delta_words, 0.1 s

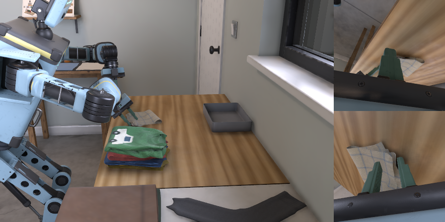R -163 577 1381, 52 82 23, -76 57 -32, 30. L -262 502 1574, 16 92 -37, 91 1 42, 0. Base. Camera 602, 0 36 93, 100 0 0

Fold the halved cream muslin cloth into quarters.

R right 5 down 1 away 3 tipaway 0 close 3 L open 1
